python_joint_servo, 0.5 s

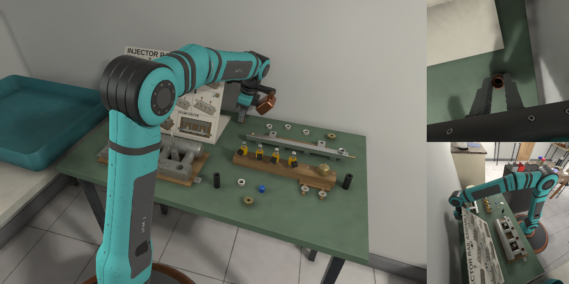R joints -19 15 96 10 71 76, 732 268 23, -9 15 -98, 87 50 -1, 20. Camera 50 -420 671, 48 62 -62, 78 -63 -3
arm.servo_j([-0.328, 0.264, 1.675, 0.181, 1.244, 1.318])
arm.gripper.move(0.020)

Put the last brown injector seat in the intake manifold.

arm.servo_j([-0.295, 0.238, 1.645, 0.024, 1.262, 1.286])
arm.gripper.move(0.000)
